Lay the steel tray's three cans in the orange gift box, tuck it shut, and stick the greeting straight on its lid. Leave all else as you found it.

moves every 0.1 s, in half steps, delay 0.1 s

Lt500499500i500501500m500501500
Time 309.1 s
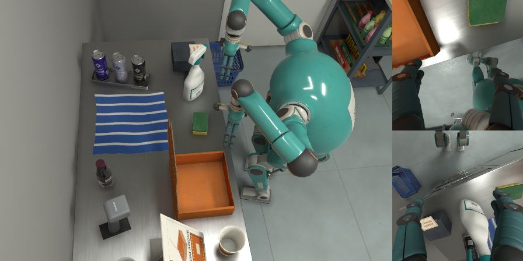C558 R550780513500600501479501402126t500425646i512574647m488574647e571734583 L553787439500600500522500598126t500575645i512426647m488426647e598742381

L493498504504502504500t500491500i500509500m500509500
L479494511512506508500t500488500i500512500m500512500
L464492518520512516500t500489500i500511500m500511500
L451488525528518526500t500492500i500511500m500511500
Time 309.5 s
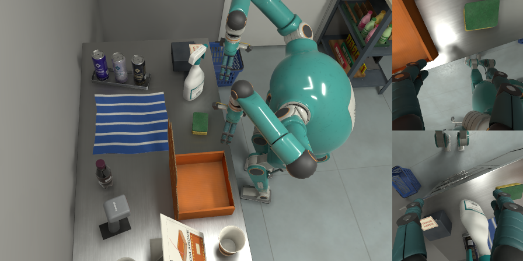C558 R550780513500600501479501402126t500425646i512574647m488574647e571734583 L549785441493599509527493596109t500564646i512438647m488438647e598745380

L448488528534522534500t500493500i500511500m500511500
L453490527532522539500t500494500i500511500m500511500
L456492530531524543500t500494500i500511500m500511500
L451496534530526547500t500494500i500511500m500511500
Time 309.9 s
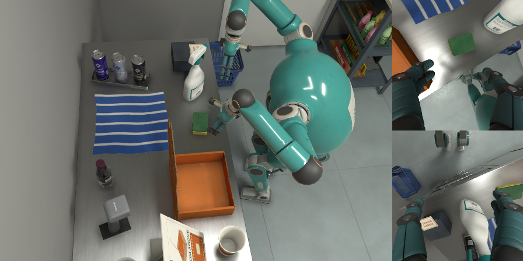C558 R550780513500600501479501402126t500425646i512574647m488574647e571734583 L537783448470589536547481586088t500556646i512450647m488450647e606748377

L440502543525524549500t500493500i500504500m500504500
L425504553523522546500t500492500i500504500m500504500
L414508562517520541500t500491500i500503500m500503500
L410512566514516535500t500499500
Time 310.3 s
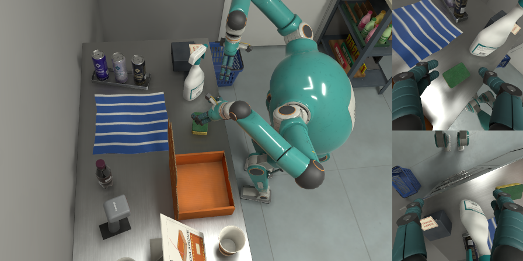C558 R550780513500600501479501402126t500425646i512574647m488574647e571734583 L521783460451567555566487574073t500547646i512457647m488457647e601752375

L407516569514512529500t500489499i500512499m500512499
L407518569513510524500t500498500i500501500m500501500
L409520571512508519500t500497500
L410522569510506518500t500501500
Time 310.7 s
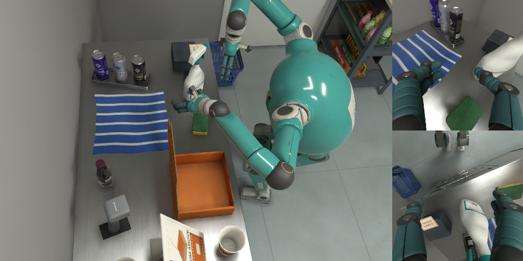C558 R550780513500600501479501402126t500425646i512574647m488574647e571734583 L501786475445553565574494567064t500542646i512461647m488461647e577761378

L411526570510504518500
L413528572510504515500e404568544
L414532573512504514500e411564553
L416534575513502512500
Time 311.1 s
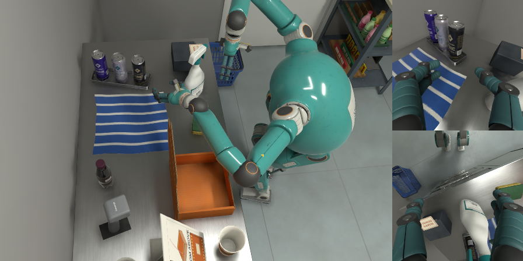C558 R550780513500600501479501402126t500425646i512574647m488574647e571734583 L482791491443540571578499563066t500542646i512459647m488459647e556776387

L424536569510500510500
L435532557509500508500
L454524540509500505500
L476514519
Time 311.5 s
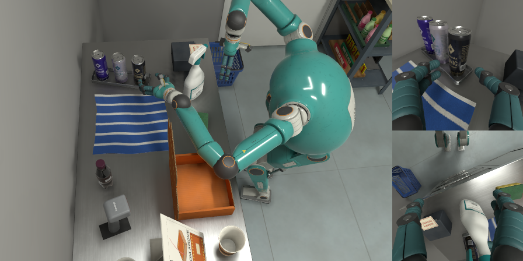C558 R550780513500600501479501402126t500425646i512574647m488574647e571734583 L468797504442532575579500561066t500542646i512459647m488459647e544787399

L492504506501500501500
hold
hold
L500500503
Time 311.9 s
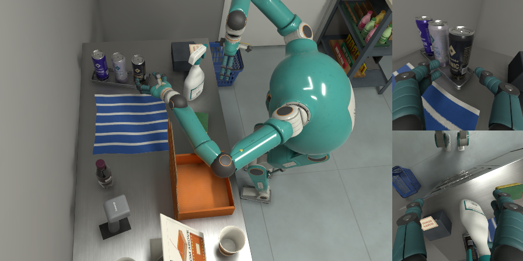C558 R550780513500600501479501402126t500425646i512574647m488574647e571734583 L467798504442531575579500561066t500542646i512459647m488459647e543788399

L497502506
L493502513
L488504522
L480506530
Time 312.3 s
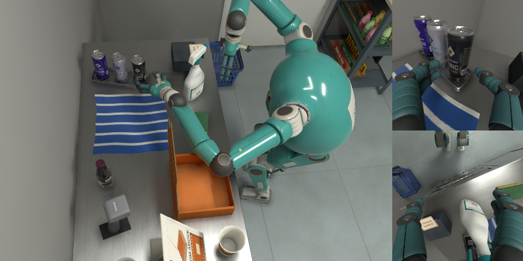C558 R550780513500600501479501402126t500425646i512574647m488574647e571734583 L465798507442531575579500561066t500542646i512459647m488459647e541789402

L474512536
L473516535
L475514532
L481510526
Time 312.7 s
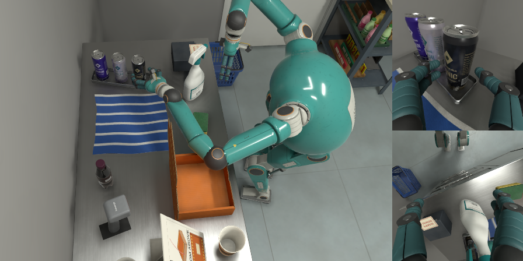C558 R550780513500600501479501402126t500425646i512574647m488574647e571734583 L460801515442531575579500561066t500542646i512459647m488459647e537792410

L488506516
L495504506
hold
hold
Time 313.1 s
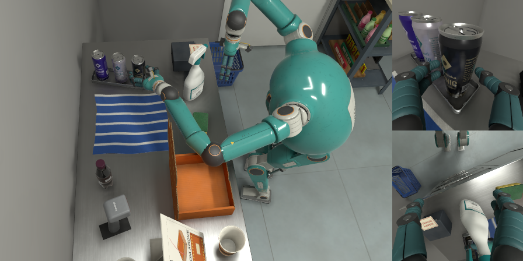C558 R550780513500600501479501402126t500425646i512574647m488574647e571734583 L458802517442531575579500561066t500542646i512459647m488459647e535793413

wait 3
Lt500495500i500505500m500505500
hold
Lt500495500i500505500m500505500
Lt500495500i500505500m500505500
Lt500495500i500505500m500505500
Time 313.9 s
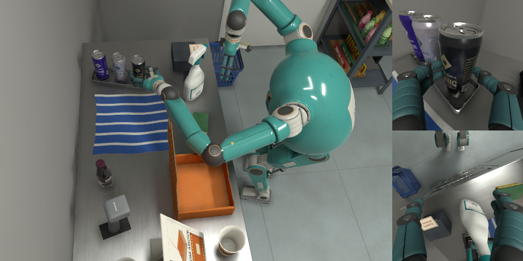C558 R550780513500600501479501402126t500425646i512574647m488574647e571734583 L458802517442531575579500561054t500536646i512465647m488465647e535793413

Lt500498500i500505500m500505500
Li500501500m500501500
Lt500491498i500507499m500506499
Lt500482495i500513497m500512497
Lt500476493i500518496m500517496
L500494500m500517496
L500484500t500477494i500518496m500518496
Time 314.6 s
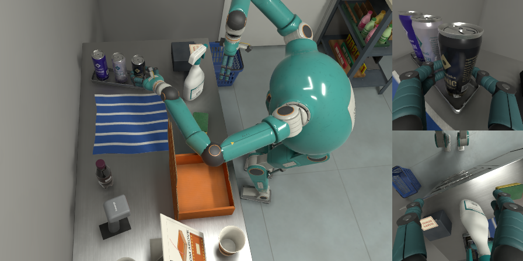C558 R550780513500600501479501402126t500425646i512574647m488574647e571734583 L458802517442531575579500561049t500533645i512467647m488468647e535793413

L500466500501498499500
L501446499503496494500
L504434496505492483500
L511432491510482466500e497456503
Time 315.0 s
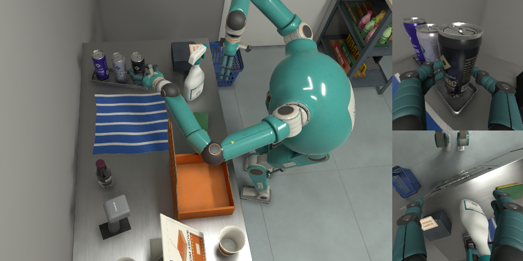C558 R550780513500600501479501402126t500425646i512574647m488574647e571734583 L458794517441533574578496563049t500533645i512467647m488468647e535788413

L517436485516474451500e497452506
L521440478520466441500e497452509
L522442474519460439500e497454511
L523448472519456439500e498454514
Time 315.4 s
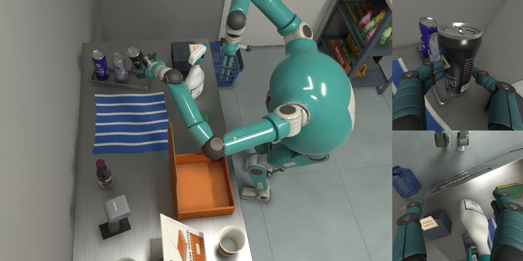C558 R550780513500600501479501402126t500425646i512574647m488574647e571734583 L462781512441547566554462575049t500533645i512467647m488468647e534778415

L526448472520454441500e499448516
L529450469518452443500
L533452468518448446500
L534458466516444449500
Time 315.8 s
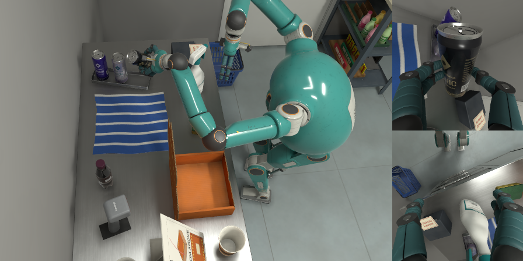C558 R550780513500600501479501402126t500425646i512574647m488574647e571734583 L468770506445564554503437578048t500533645i512467647m488467647e534768418

L537456466516442451500
L542458468517440456500
L544462465517436458500
L547466462517436461500
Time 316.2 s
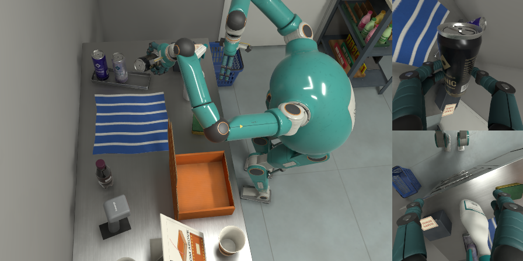C558 R550780513500600501479501402126t500425646i512574647m488574647e571734583 L477762498450577539449437558048t500533645i512467647m488467647e536759421

L547470459517434467500
L550474456518432470500
L551480452519432471500
L554486446519434474500e526478467
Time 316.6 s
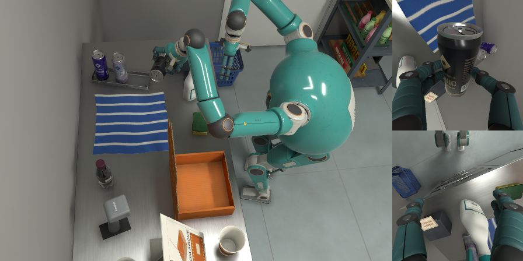C558 R550780513500600501479501402126t500425646i512574647m488574647e571734583 L488756488454585526415449515048t500533645i512467647m488467647e539753419

L553494438519432477500e537474452
L553502432521432478500e539484444
L553508426522434480500e548488435
L550518418522434482500e555496428
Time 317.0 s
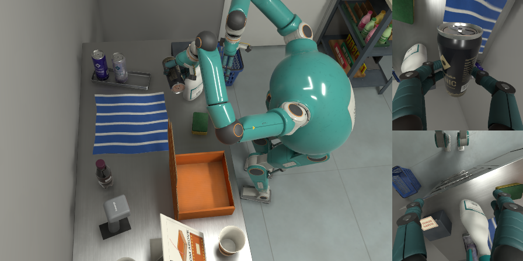C558 R550780513500600501479501402126t500425646i512574647m488574647e571734583 L500757474458589517413467463048t500533645i512467647m488467647e548749406

L548526411524436484500
L545532408522440485500
L541538404521444487500
L538542401522446488500
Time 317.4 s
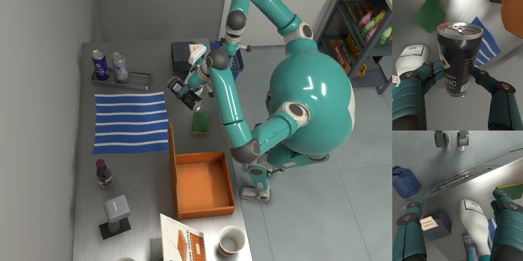C558 R550780513500600501479501402126t500425646i512574647m488574647e571734583 L510764454462591514438486423048t500533645i512467647m488467647e562754389

L534544400521450489500
L531548400519454488500
L530552399518456490500
L527554399520460491500
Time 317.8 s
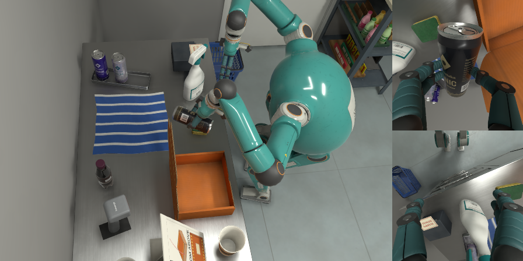C558 R550780513500600501479501402126t500425646i512574647m488574647e571734583 L518775432464592515471505404048t500533645i512467647m488467647e585759375

L524554396518462492500
L522556395517462491500e597518482
L521554405517466491500e578518491
L516548419513472493500e561512497
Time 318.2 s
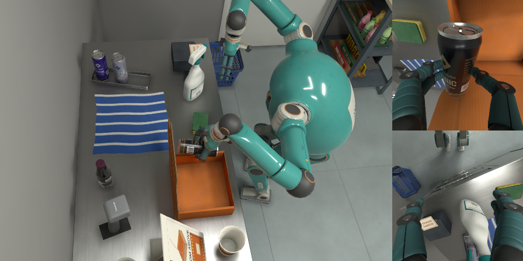C558 R550780513500600501479501402126t500425646i512574647m488574647e571734583 L523788410466592519500520402049t500533645i512467647m488468647e607763371

L511534442508480494500
L506514470504490498500
L503504489501496499500
hold
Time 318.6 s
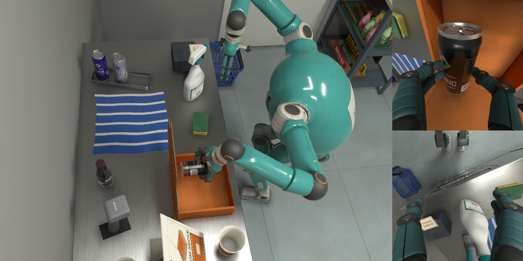C558 R550780513500600501479501402126t500425646i512574647m488574647e571734583 L525794400466592520513526404049t500533645i512467647m488468647e613763371

hold
hold
L500506503
L500518506
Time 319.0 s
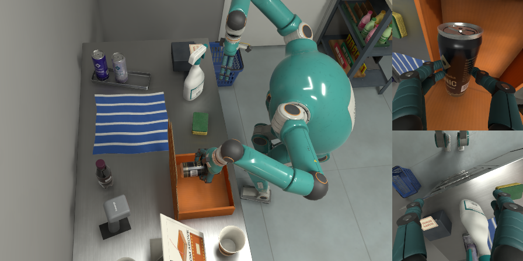C558 R550780513500600501479501402126t500425646i512574647m488574647e571734583 L525795400466592520514526404049t500533645i512467647m488468647e613763371

L500534508
L497546511
L497554509e507506498
L499552507e504508498
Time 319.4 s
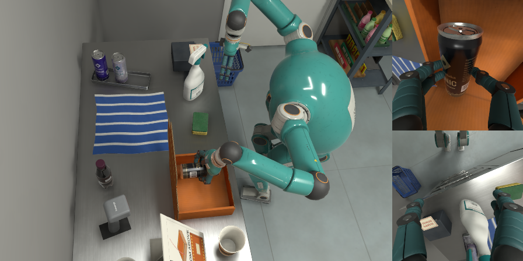C558 R550780513500600501479501402126t500425646i512574647m488574647e571734583 L524803402466592520514526404049t500533645i512467647m488468647e614764371

L497542503
L499530501
L500516500
hold
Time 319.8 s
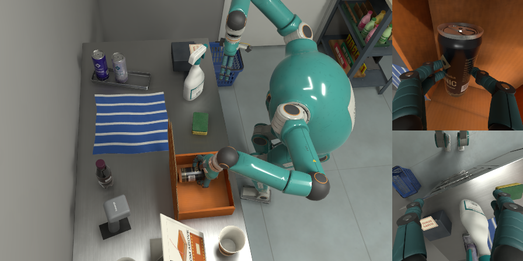C558 R550780513500600501479501402126t500425646i512574647m488574647e571734583 L523812402466592520514526404049t500533645i512467647m488468647e614764371

hold
hold
L500502500t500489498i500510498m500509498
L500506500t500501500i500501500m500501500
L500506500t500501500i500498500m500498500
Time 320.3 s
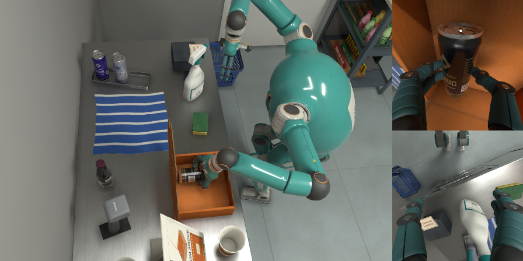C558 R550780513500600501479501402126t500425646i512574647m488574647e571734583 L523813402466592520514526404049t500534646i512467647m488468647e614764371

L501506499t500502500i500497500m500497500
L501506499500500500500t500503500i500496500m500496500
L500502500503500500500t500507500i500493500m500493500
L500494500513500501500m500494500
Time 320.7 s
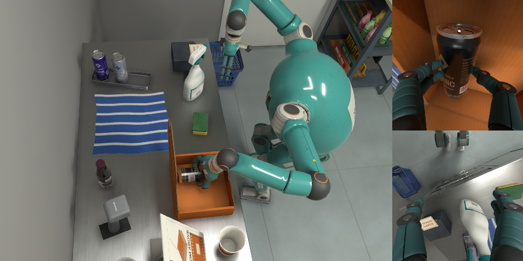C558 R550780513500600501479501402126t500425646i512574647m488574647e571734583 L523814402466592520514526405057t500537646i512463647m488463647e615764371

L500488500524500504500i500497500m500496500
L501482501538500506500m500499500e521528495
L500476506548500507500e521534495
L497470511547500506500e513534495
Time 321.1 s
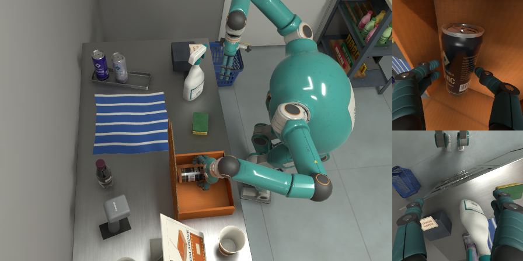C558 R550780513500600501479501402126t500425646i512574647m488574647e571734583 L523810403463584541512548413066t500542646i512459647m488459647e619769371

L496466518537500505500e506524497
L496450518516500504500e499504499
L497436511493500499500e486484500
L496424510472500495500e468466502
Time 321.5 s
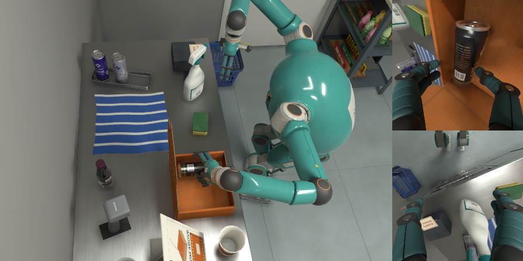C558 R550780513500600501479501402126t500425646i512574647m488574647e571734583 L523800407461573556511564424067t500543646i512459647m488459647e618770370

L491424516459502494500e451462503
L480440544463506498500e432466505
L468460574475510501500e420474507
L459472596484512502500e407480511
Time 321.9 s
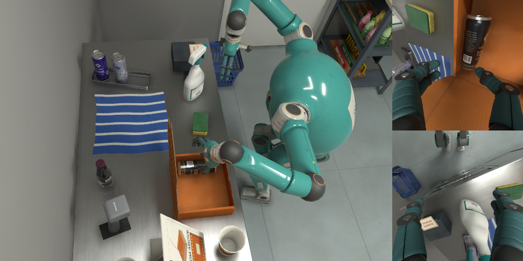C558 R550780513500600501479501402126t500425646i512574647m488574647e571734583 L520786413464586536509542410067t500543646i512459647m488459647e604763371

L453478605489512503500
L449484606489514503500
L446486606492514503500
L444488603493514504500
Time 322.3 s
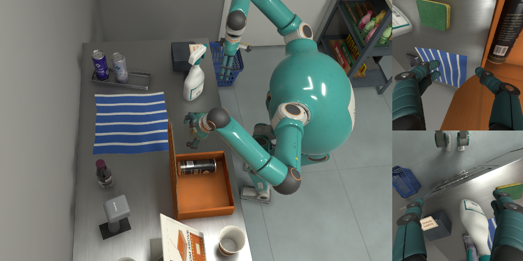C558 R550780513500600501479501402126t500425646i512574647m488574647e571734583 L510782435466589531500532405067t500543646i512459647m488459647e580759377

L441490598493516504500
L438492595493516504500e401490564
L433496594493516504500e406490573
L429498593493516504500e416492577
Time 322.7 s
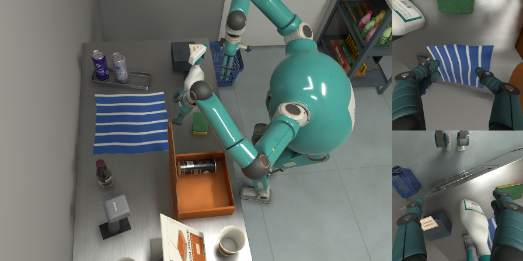C558 R550780513500600501479501402126t500425646i512574647m488574647e571734583 L496779457467590529488526404067t500543646i512459647m488459647e557757391

L426504590495518506500
L423506590496522510500
L422512586499524513500
L420520582503528520500
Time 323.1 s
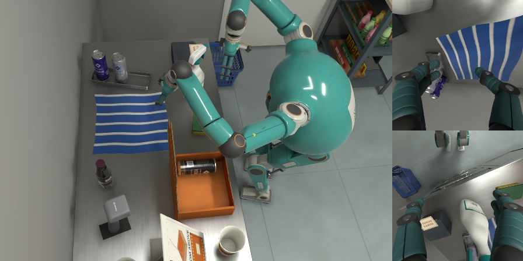C558 R550780513500600501479501402126t500425646i512574647m488574647e571734583 L480780477467590530472521406067t500543646i512459647m488459647e542758410

L422526577508532529500
L428532570512536539500
L434536564517538546500
L435540560521536550500
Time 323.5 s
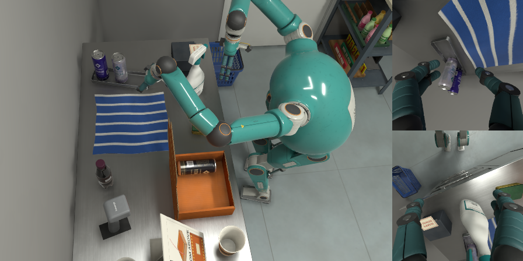C558 R550780513500600501479501402126t500425646i512574647m488574647e571734583 L463785494457578545445517418067t500543646i512459647m488459647e535766416

L438540557523534552500
L443536551520528546500
L450528541517520538500
L468516525511512524500
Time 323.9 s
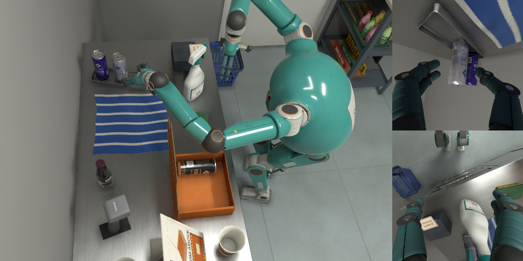C558 R550780513500600501479501402126t500425646i512574647m488574647e571734583 L449793507447554566424504435067t500543646i512459647m488459647e532779419

L486508509506504511500
L496500502
hold
L500500500500500500500
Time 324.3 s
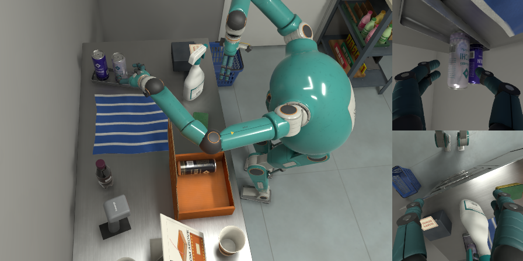C558 R550780513500600501479501402126t500425646i512574647m488574647e571734583 L446794509445547569422500438067t500543646i512459647m488459647e532782419

hold
hold
L496502502
L490506507
L485510516
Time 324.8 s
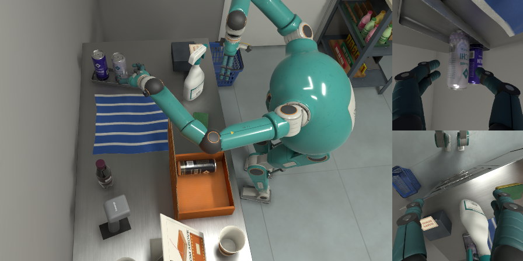C558 R550780513500600501479501402126t500425646i512574647m488574647e571734583 L445795510446547570421501438067t500543646i512459647m488459647e532782421

L479514522
L477520528
L475522529
L480518527
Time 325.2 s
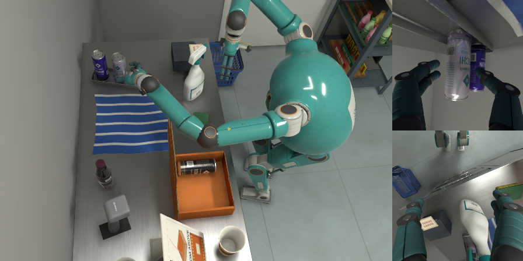C558 R550780513500600501479501402126t500425646i512574647m488574647e571734583 L440798516446547570421500438067t500543646i512459647m488459647e529785429

L484514523
L490508513
L496504504
hold
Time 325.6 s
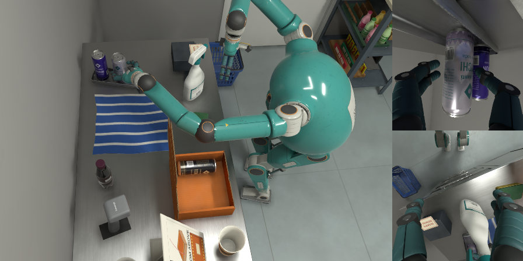C558 R550780513500600501479501402126t500425646i512574647m488574647e571734583 L437800519445547570421500438067t500543646i512459647m488459647e528786433

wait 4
L499500501t500495500i500505500m500505500
L497500503
L496500504t500495500i500505500m500505500
Lt500495500i500505500m500505500
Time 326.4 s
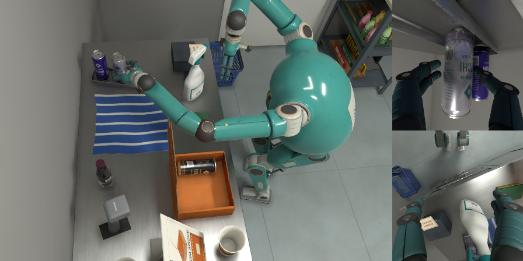C558 R550780513500600501479501402126t500425646i512574647m488574647e571734583 L437800519445547570421500438059t500539646i512462647m488462647e528786434

Lt500495500i500505500m500505500
Lt500495500i500506500m500505500
Lt500501500i500506500m500501500
Lt500496499i500503499m500503499
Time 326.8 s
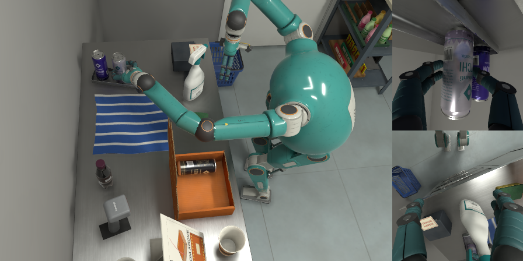C558 R550780513500600501479501402126t500425646i512574647m488574647e571734583 L437800519445547570421500438052t500536646i512467647m488466647e528786434

Lt500486497i500509498m500510498
L500496500t500477494i500514496m500515497
L500486500t500476494i500516496m500517497
L500472500499500501500t500476493i500518495m500518496
L504452498496502502500
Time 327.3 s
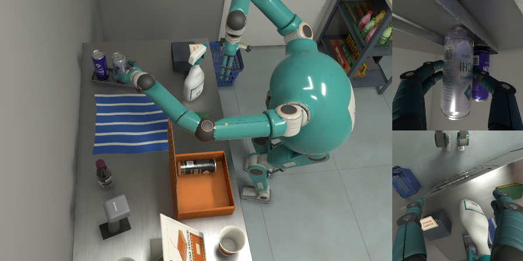C558 R550780513500600501479501402126t500425646i512574647m488574647e571734583 L437799519445547569421500438049t500533645i512468647m488467647e528784435

L513438493489502503500
L529430478473506511500
L546434466455510515500
L558440453444512519500e519422466
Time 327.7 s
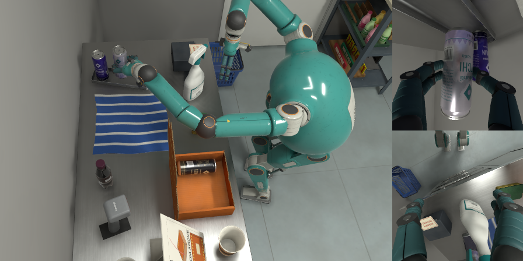C558 R550780513500600501479501402126t500425646i512574647m488574647e571734583 L441787516445554563420487442048t500533645i512468647m488468647e529773432

L564448447437514520500
L566456444434518520500
L569468444434522517500
L573470443434524515500
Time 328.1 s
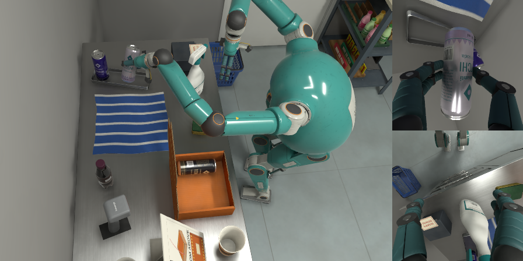C558 R550780513500600501479501402126t500425646i512574647m488574647e571733584 L456777504441571540419452466048t500533645i512468647m488467647e534759424

L578476444434526512500
L582484445435526508500
L585490445438528505500
L586494441439530500500e529470472
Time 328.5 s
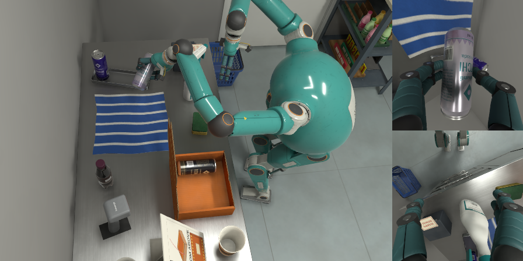C558 R550780513500600501479501402126t500425646i512574647m488574647e571733584 L473774490440579514422439509048t500533645i512468647m488467647e540751418

L589498438442530497500e530474468
L589504435447530494500e530484462
L586506430450532492500e534486455
L580514421453530489500
